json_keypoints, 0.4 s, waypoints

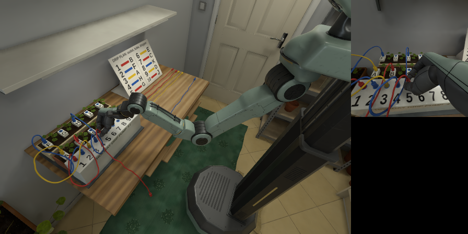R 718 368 964, 16 50 -85, 94 -34 -3, 0, tips 20 43 149, 22 70 150, 8 54 77, -14 51 69. Base. Camera 220 675 1613, 27 -64 -72, -88 -47 9
{"arm": {"points": [698.7, 307.0, 1065.6, 708.2, 371.0, 964.0, 727.3, 364.1, 963.5], "thumb": [20.3, 42.6, 148.5], "index": [21.6, 70.3, 149.7], "middle": [8.0, 53.8, 77.0], "ring": [-13.5, 50.9, 68.6]}, "base": [0.0, 0.0, 0.000]}

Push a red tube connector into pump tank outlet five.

{"arm": {"points": [699.1, 306.2, 1072.3, 708.5, 369.9, 970.6, 727.3, 363.0, 970.0], "thumb": [21.6, 53.8, 145.0], "index": [22.9, 59.1, 146.4], "middle": [8.4, 53.9, 76.9], "ring": [-13.3, 51.5, 68.1]}, "base": [-0.3, 0.0, 0.000]}
